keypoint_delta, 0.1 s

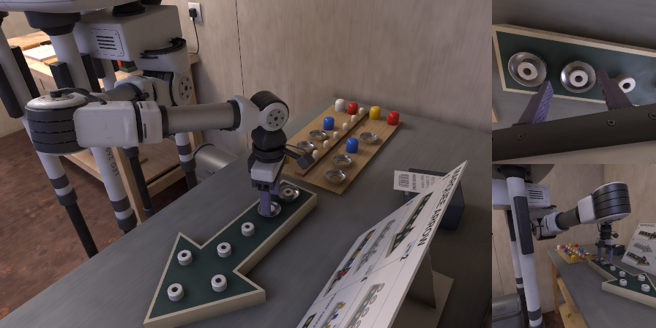R 18 524 620, -1 100 1, -33 1 -94, 64. Base. Camera 597, -4 56 83, 100 7 0

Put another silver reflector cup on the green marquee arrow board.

R525484526500499501498499501
